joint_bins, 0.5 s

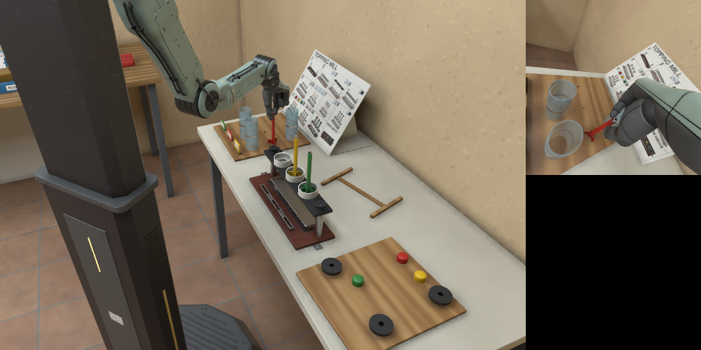R joints 3 18 73 5 -55 -9, 705 6 143, -1 0 -100, 100 7 -1, 10, tips 20 36 149, 21 77 150, 7 53 89, -13 48 80. Torso joints 823. Base. Camera -599 -684 898, 71 40 -58, 48 -88 -2

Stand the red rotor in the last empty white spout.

128 128 121 128 135 127 0 128 132 128 129 121 128 128 128 128 128 128 128 128 128 128 128
